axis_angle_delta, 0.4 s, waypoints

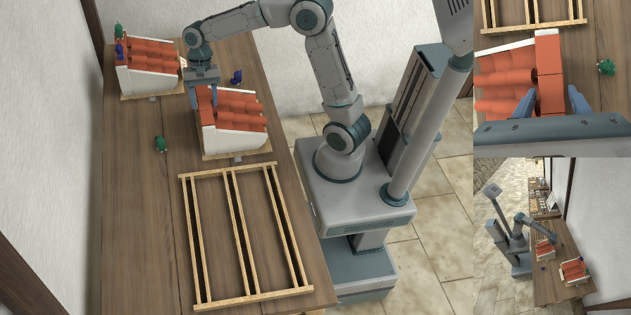R 466 -203 142, 0 32 -95, 100 0 0, 56. Base. Camera 545 830 1169, -11 -61 -79, -99 17 1

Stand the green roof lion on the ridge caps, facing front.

position: 0.7 -1.6 5.0; rotation: -0.95 -0.01 -0.31 0.1
base: 0.0 0.0 0.0
